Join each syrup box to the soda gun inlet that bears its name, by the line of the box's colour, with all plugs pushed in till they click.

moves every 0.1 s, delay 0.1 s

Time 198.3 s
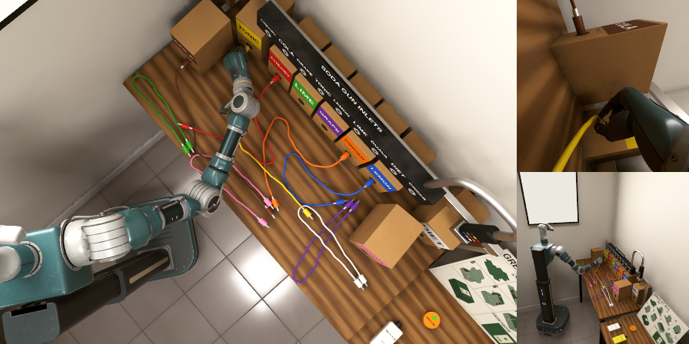C586 R497824371532564570437459566002t515534625i516559625m506543574r490540566l479539559e465807248

R505497504t504534484i506473486
R508497506t503536481i505471483m500500497r500500497
R510498508t504538479i506467480m500500497r500500497l501501498
R514498509t504538479m500500497l501501498
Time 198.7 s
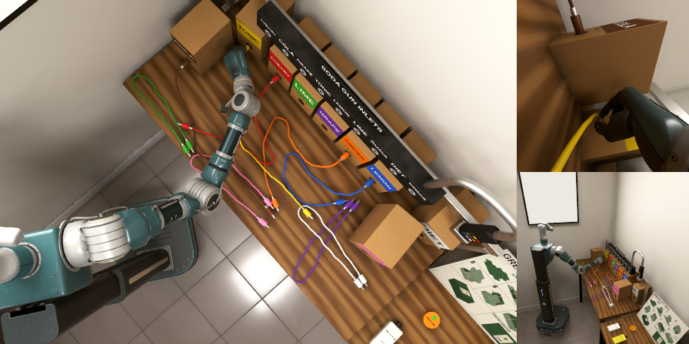C586 R497824372531565570436460566000t517537624i517556624m507543570r490540563l479539556e466806250

R517498511m500500497r500500497l501501498
R518497512t503539479m500500497l500500498
R516496511t503539479m500500497r500501497l500500498
R517496511
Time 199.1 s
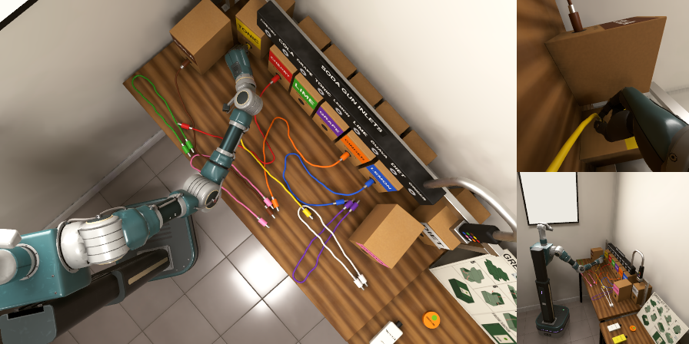C586 R497823373529565570436459565000t518537624i517556624m507543566r490540560l479540554e466804253

R518497511t502536481i505468482m500501497r500501498l500501498
hold
R519498508t502534482i505469483r500501498
Rt501533483i504470483m500501499l500501499
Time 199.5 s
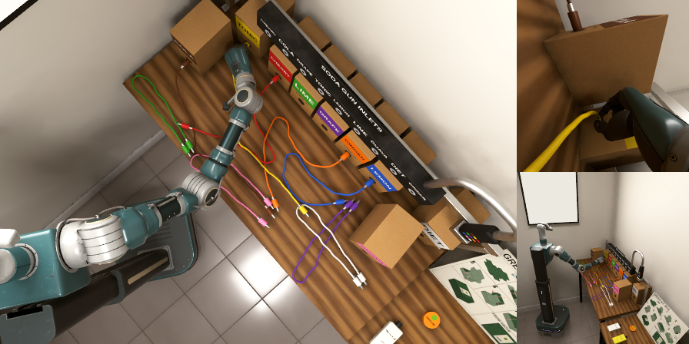C586 R497823374529565570435459564000t519539624i518557625m507544563r490541557l478541551e466804255

R520497507t501531484i504470484r499501499
Rt501530485i504471485r499501499
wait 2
R508499501t500526488i502474488m500500501r500500501l500499501
R498501496t498511495i500488495m500499505r500499504l501498502
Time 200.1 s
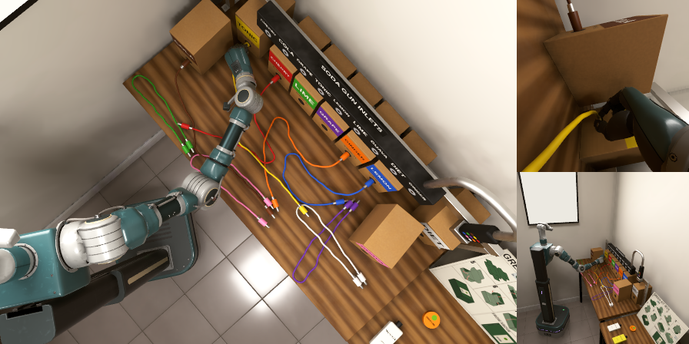C586 R497824374528566570435459564000t519539623i518557625m507545563r490543556l478542551e466804255

R496501495501503499500t498493500i499504500m500498510r500498508l501499505
R498499495t498485501i498509500m500500508r500499505l501498505
R499490493t499482502i498509500
R496481491t499490502i497506500m500500503r500500502l500500502
